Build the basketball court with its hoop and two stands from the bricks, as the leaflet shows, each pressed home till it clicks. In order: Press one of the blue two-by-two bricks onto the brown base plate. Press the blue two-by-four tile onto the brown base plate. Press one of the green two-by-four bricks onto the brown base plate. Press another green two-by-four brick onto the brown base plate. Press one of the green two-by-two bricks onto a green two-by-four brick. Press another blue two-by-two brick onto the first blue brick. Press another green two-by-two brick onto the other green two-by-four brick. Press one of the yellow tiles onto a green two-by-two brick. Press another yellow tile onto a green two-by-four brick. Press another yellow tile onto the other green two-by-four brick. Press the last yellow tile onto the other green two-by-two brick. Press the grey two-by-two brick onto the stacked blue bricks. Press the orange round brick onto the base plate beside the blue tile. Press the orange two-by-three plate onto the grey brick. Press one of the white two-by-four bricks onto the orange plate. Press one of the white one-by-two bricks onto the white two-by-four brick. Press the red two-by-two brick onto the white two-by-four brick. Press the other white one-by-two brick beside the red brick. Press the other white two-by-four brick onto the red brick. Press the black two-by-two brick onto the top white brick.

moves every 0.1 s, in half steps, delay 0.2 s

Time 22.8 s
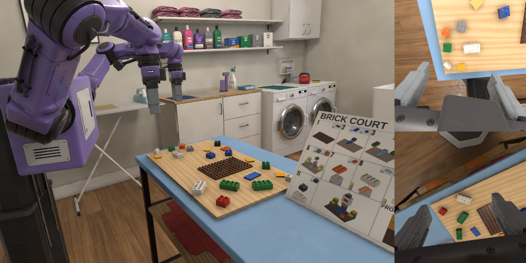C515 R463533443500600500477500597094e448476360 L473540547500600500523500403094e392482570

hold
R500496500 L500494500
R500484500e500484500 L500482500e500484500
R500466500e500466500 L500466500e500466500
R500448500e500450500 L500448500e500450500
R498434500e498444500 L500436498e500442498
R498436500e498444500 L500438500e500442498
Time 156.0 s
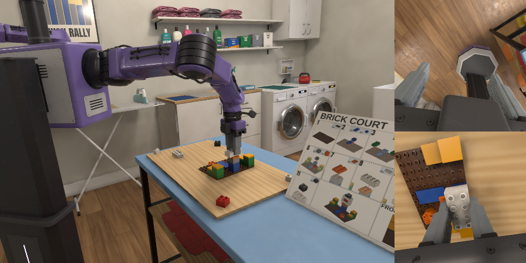C515 R529586481500600500554500416031e499496411 L332516582500600500597500475094e275457521

R500506502
R500512500
R500516500
R500520500
R500522500
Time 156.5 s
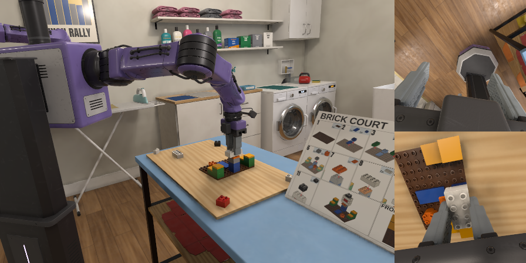C515 R529586481500600500554500416031e499496411 L332516582500600500597500475094e275456521

R500522500
R500514500
R500506500
R500502500
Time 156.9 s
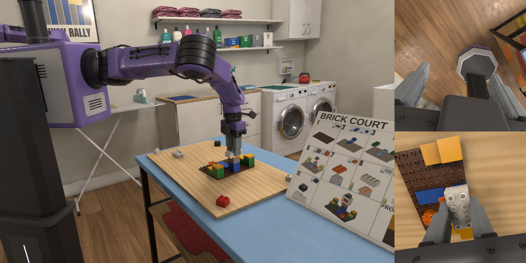C515 R529587481500600500554500416031e499496412 L331516582500600500597500475094e275456521

hold
hold
hold
hold
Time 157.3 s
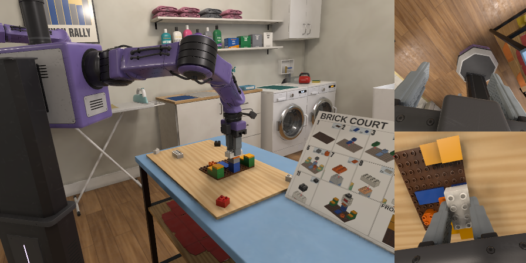C515 R529587481500600500554500416031e499496411 L332516582500600500597500475094e275457521

hold
R500502500500500500511
hold
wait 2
R500486500
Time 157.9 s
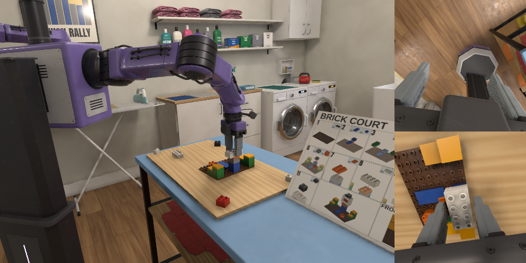C515 R529587481500600500554500416042e499496411 L332516582500600500597500475094e275457521

R500464500
R509432495498486502500
R524402485497460504500
R547408472495432507488
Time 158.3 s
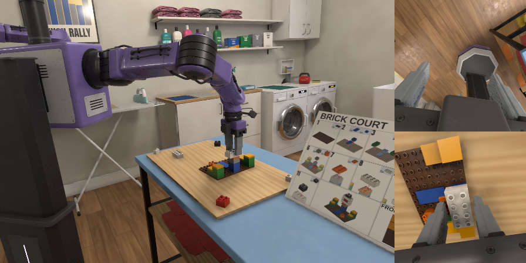C515 R529584481500600500554500416042e498495410 L332516582500600500597500475094e275456521

R569448457493412507500e503478508
R583496450491402507500e513480523
R589532449489398505500
R587548451488396503500
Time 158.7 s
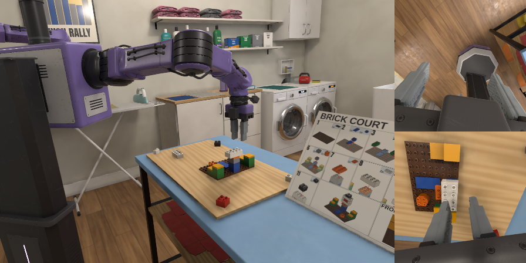C515 R537571476497600496582500443030e498492410 L332516582500600500597500475094e275457521

R583556452488394501500
R583558452488394499500
R585560451488394497500
R591564451489396495500
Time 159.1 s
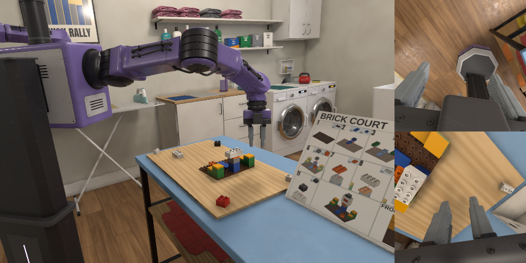C515 R552579467499599489600501501030e501493416 L332516582500600500597500475094e275457521

R595570450491398493500
R587570455493414493500
R566562466495438493500
R542546479497464494500
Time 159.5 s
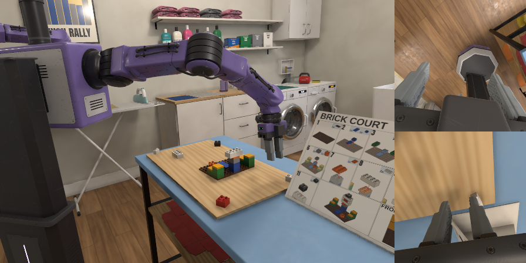C515 R567590459509598485582501557030e505496422 L332516582500600500597500475094e275457521

R521526489
hold
hold
hold
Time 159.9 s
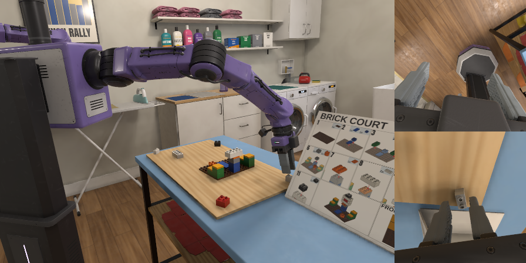C515 R574597455515598486568500574030e506499425 L332516582500600500597500475094e275457521

hold
hold
R498500500
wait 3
R500512500
R500524500
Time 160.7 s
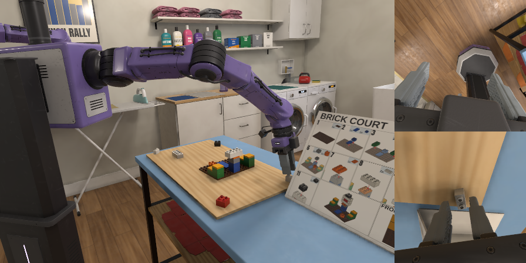C515 R574598455515598486568500574030e506499425 L332516582500600500597500475094e275457521

R500532502
R500532502
R500524500
R500516500
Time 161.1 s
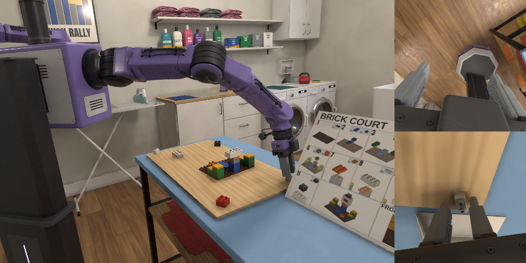C515 R574601456515598486568500574030e507500428 L332516582500600500597500475094e275457521

hold
R498500500
hold
R500498500500500500470
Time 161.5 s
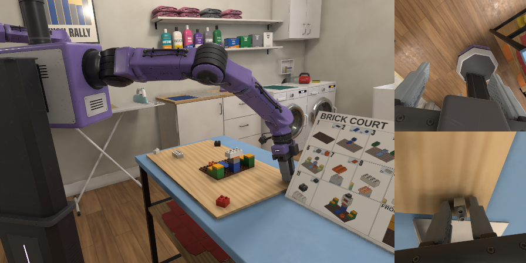C515 R574604456515598486568500574030e507501429 L332516582500600500597500475094e275457521

hold
hold
hold
R498498500
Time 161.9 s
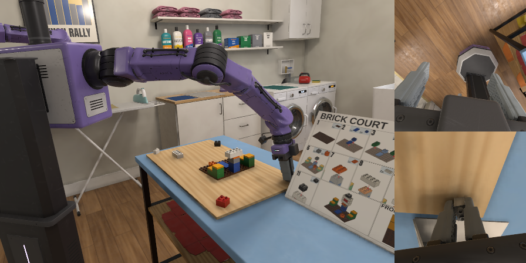C515 R574604456515598486568500574015e507501429 L332516582500600500597500475094e275457521

R492482503
R481462508500502500500
R454440520500506500500e483468456
R427428531500510500500
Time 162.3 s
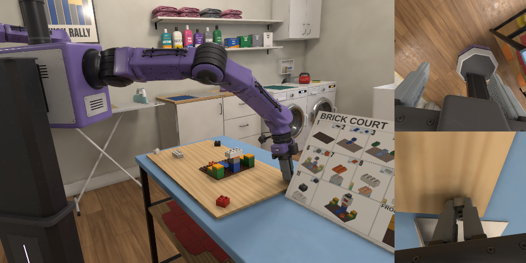C515 R573601456515598486568500574015e506500427 L332516582500600500597500475094e275457521

R404424542498514500500
R391426549498518500500
R383432552498520502500
R381434553500520502500
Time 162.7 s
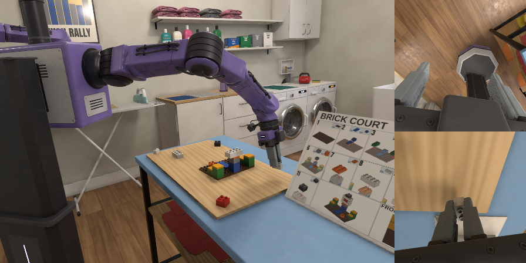C515 R559589462515598485573500569015e502493417 L332516582500600500597500475094e275456521

R381436551500520502500e483474478
R379440551500520502500
R381458551500518502500
R387478550500514502500
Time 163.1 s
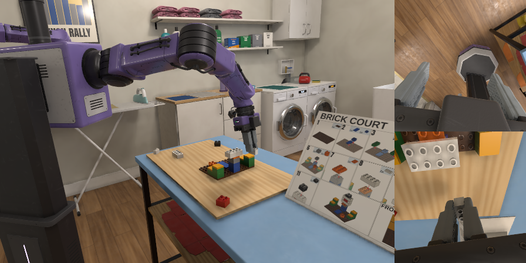C515 R539578471513598484580499560015e499489412 L332516582500600500597500475094e275456521

R418508536
R450528522
R479530509
R492518503500502500500
